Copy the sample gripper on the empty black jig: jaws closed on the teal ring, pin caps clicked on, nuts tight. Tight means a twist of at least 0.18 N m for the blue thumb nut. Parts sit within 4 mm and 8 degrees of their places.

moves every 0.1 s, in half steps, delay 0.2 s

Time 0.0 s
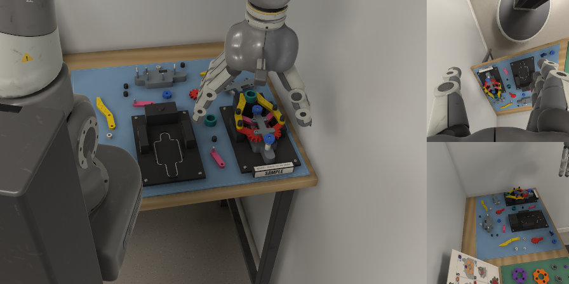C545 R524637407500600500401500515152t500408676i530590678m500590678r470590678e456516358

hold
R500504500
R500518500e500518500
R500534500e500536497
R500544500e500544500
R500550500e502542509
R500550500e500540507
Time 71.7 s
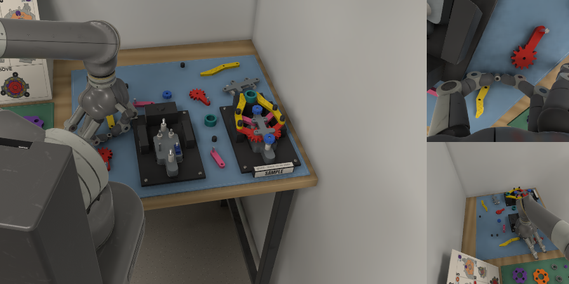C545 R447713463498600499424498435012t500480658i530624657m500516660r470625657e369616412

Rt500502498i500496504m500494496r500494505
Rt500503498i500492507r500493506
R500498500t500504498i500491508m500494497r500492506
R500486500i500490508r500492506
R500472500i500491506m500495498r500492506
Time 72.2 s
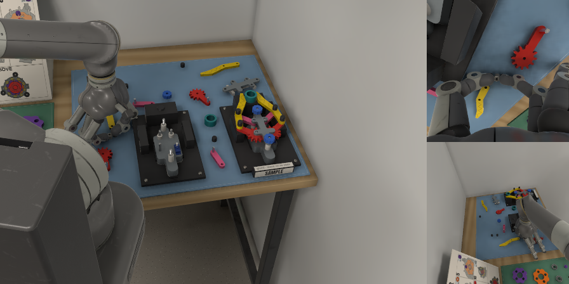C545 R447713463498600499424498435009t500481657i530621661m500512659r470620661e369616412

R502470499i500494504r500492505
R500476500t500504499i500495503r500492505
R500488500i500493504r500492505
R500496500m500494498r500492505
Rt500504498i500494503r500492504
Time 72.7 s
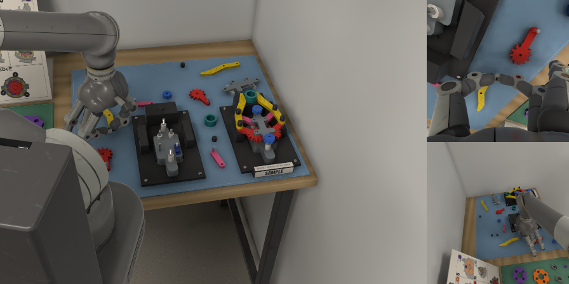C545 R447707463498600499424498435008t500481657i530609669m500512659r470607670e369611411

Ri500495502r500495502
R502498499i500495502r500497501
R512484493i500495502r500497501
R527468486
R558456473500502497500
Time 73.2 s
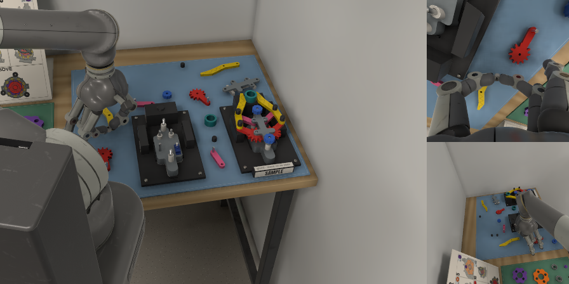C545 R447707463498600499424498435007t500482658i530599674m500512660r470597675e369611411

R587452458500506497500
R601468450500506497500
R602490452502504496500
R587500458502504496500
R566502467500504497500
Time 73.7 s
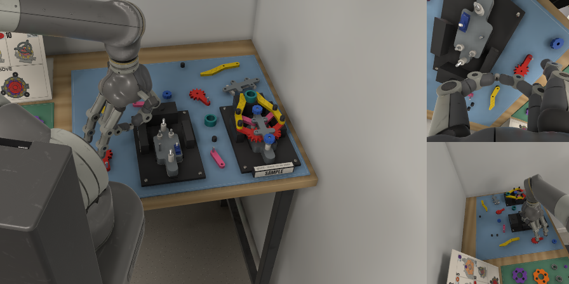C545 R465697454500600500422500438007t500482658i530596676m500512660r470595676e377601417

R538508481
R512514493
hold
hold
R501500502
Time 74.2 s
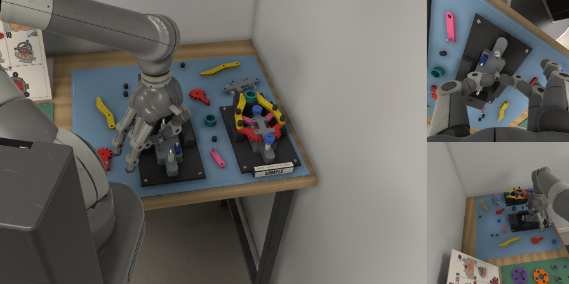C545 R480698447501600501420501439007t500482658i530596676m500512660r470595676e387599427

hold
hold
hold
R498506501502500499500
R498512501
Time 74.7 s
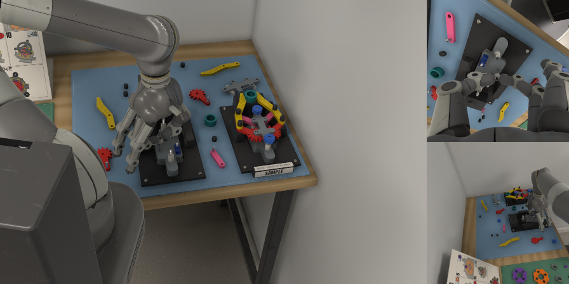C545 R480698447502600500420502439007t500482658i530596676m500512660r470595676e386600427

R499518498
R500522500
R500524500
R500522500
R500512500
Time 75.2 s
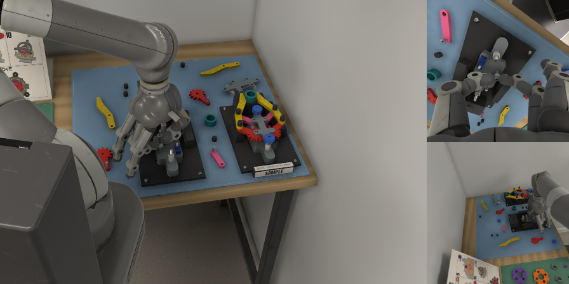C545 R480703447502600501420502439007t500482657i530596676m500512660r470595676e386603428

R500504500
hold
hold
Rt500502499m500497499
Rt500499500m500499500
Rt500498500m500501500
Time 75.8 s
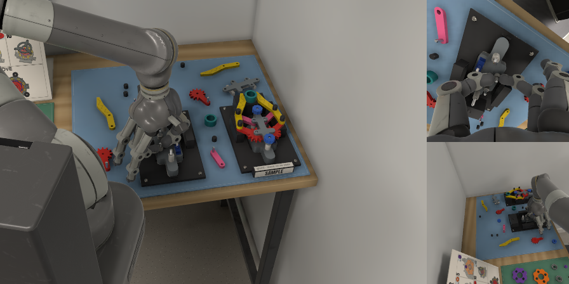C545 R480705447502600501420503439007t500482657i530596676m500512660r470595676e386605429

Rt500497500m500503500
Rt500496500m500504500
Rt500495500i500508496m500507500r500508496
Rt500498500i500518490r500516491
Ri500520488r500517490
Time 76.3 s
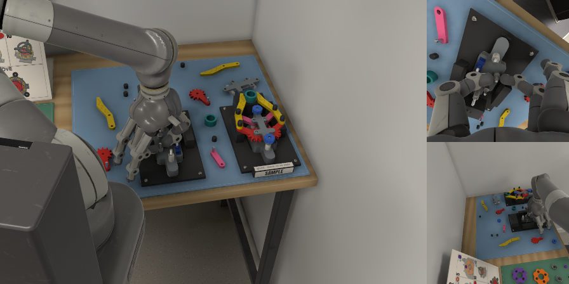C545 R480705447502600501420503439013t500479658i530596676m500515660r470595676e386605429

R500496500i500518488r500516490
R500482500i500512491r500512492
R500456500i500507494r500510492
R488444501500496500500t500493500i500503497m500507499r500507494
R467456500500490503500t500486502i500503497m500515501
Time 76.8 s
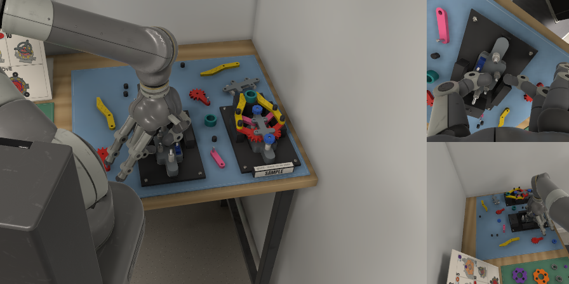C545 R480704447502600501420503439021t500476658i530621660m500521661r470617663e386604428

R439474499498482504500i500505496
R410490501495474504500
R392502500494472505500i500503497
R389516500494470505500m500501500
R409534500494474505500
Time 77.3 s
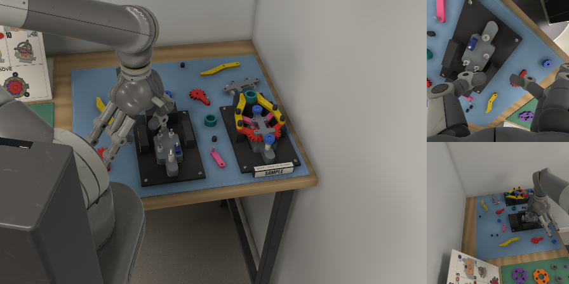C545 R467694447500600500429500429047t500464659i530624657m500535661r470624657e378596414

R442552500496484505500
R471550502498492504500
R491528502
R497508500
hold
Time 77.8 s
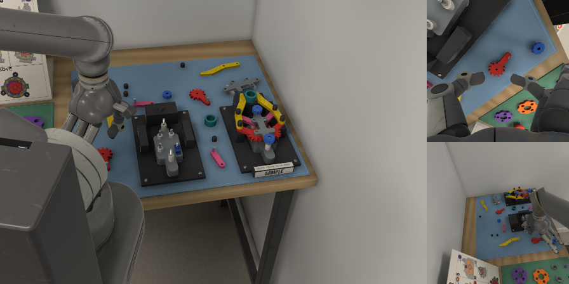C545 R446704447498600495444495417050t500462659i530625656m500535661r470624657e368601402

hold
R501500502
hold
hold
R502512499
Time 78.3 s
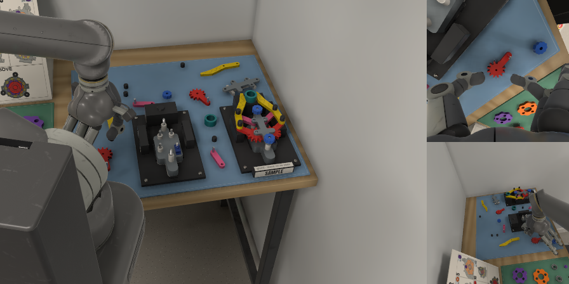C545 R445705447497600496444495417050t500462660i530625656m500535661r470624657e368601402

R502524499502500499500
R501534502
R500538500
R503524500
hold
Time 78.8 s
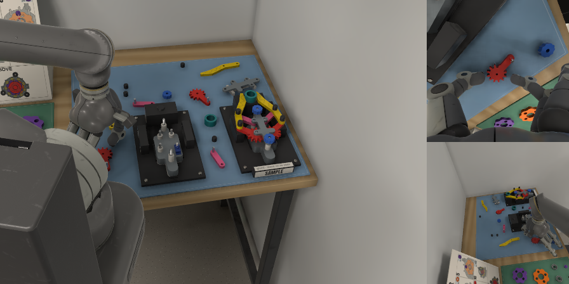C545 R445710447497600496444495417050t500462660i530625656m500535661r470624657e368605404

R499502498
hold
Rt500505499m500495499
hold
hold
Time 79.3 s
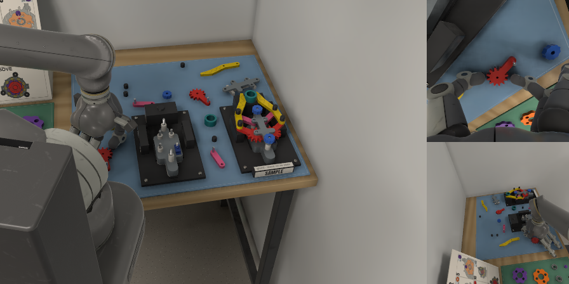C545 R446713447498600496444496417050t500463659i530625656m500535661r470624657e367607405

R500500500m500494499
Rt500507500
Rm500495500
Rt500501499i500499501m500498499
Rt500502498i500496503m500494497r500497502
R500492500i500493506m500494497r500494505
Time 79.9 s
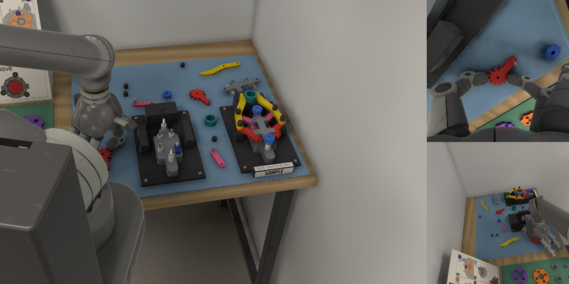C545 R446713447498600496444495417036t500470659i530625656m500529661r470624657e367607405

R500478500i500493506m500494498r500494505
R500470500t500504499i500493506r500494505
R502472499i500492506m500493498r500493505
R502482499t500505498i500492506m500492497r500492506
R500492500i500493505m500491497r500492505
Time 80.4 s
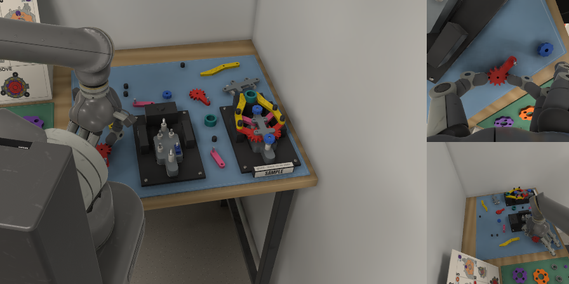C545 R445708447497600496444496417036t500469658i530616664m500528660r470617663e368604403

Rt500506498i500493504m500490496r500492505
Ri500495503m500489496r500492505
Rt500507497i500494503r500492505
R506492501500496500500i500493504r500492504
R513478500498486501500r500493503
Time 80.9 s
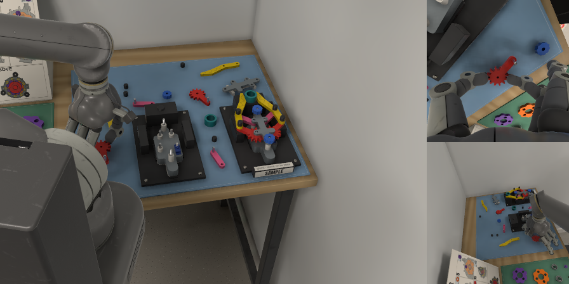C545 R445706447498600496444496417036t500469658i530606671m500528660r470605671e368602402

R527458502498466501500i500494503r500494503
R548438503500440500500
R561442504498422501500
R565468503498416501500i500497501m500489495
R566490504499416498500
